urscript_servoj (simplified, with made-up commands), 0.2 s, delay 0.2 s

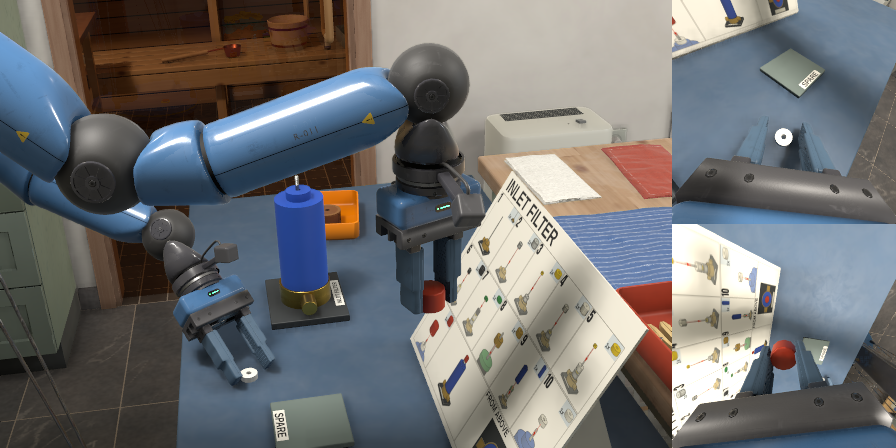R joints 4 40 68 0 -108 -119, 654 -260 237, 0 0 -100, -91 -42 0, 32. L joints -26 -7 80 43 -32 124, 443 -49 20, 47 -63 -62, -80 -60 0, 44. Torso joints 845. Base. Camera 527 -1035 695, 4 90 -43, 100 -7 -5
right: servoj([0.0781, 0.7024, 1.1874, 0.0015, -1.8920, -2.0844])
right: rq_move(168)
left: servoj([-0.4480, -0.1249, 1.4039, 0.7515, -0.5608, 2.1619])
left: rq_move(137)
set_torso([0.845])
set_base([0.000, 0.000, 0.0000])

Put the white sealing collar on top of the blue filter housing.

right: servoj([0.0775, 0.7038, 1.1843, -0.0014, -1.8923, -2.8433])
right: rq_move(180)
left: servoj([-0.4478, -0.1227, 1.4008, 0.7509, -0.5608, 2.1629])
left: rq_move(217)
set_base([0.000, 0.000, 0.0003])
